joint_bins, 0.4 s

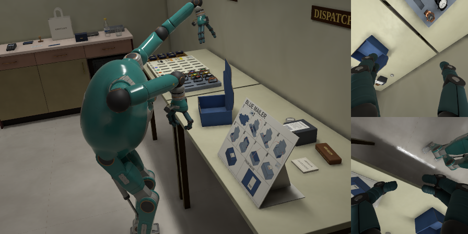R joints 143 116 -117 137 105 -88 -88, 302 -353 152, 1 1 -100, -69 73 0, 46, tips 0 -32 129, 12 31 131, -12 31 131. L joints 111 84 -55 57 99 -111 -123, 531 471 364, 24 -20 -95, 63 78 0, 126, tips 0 75 145, 12 -74 147, -12 -74 146. Torso joints 446. Base. Camera 293 -1832 879, -1 91 -41, 100 -3 -9

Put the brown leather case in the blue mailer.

128 128 128 128 128 128 128 93 128 128 128 128 128 128 128 128 128 128 128 128 128 128 128 128 255 128 128 128 128 128 128 128 128 128 128 170 83 95
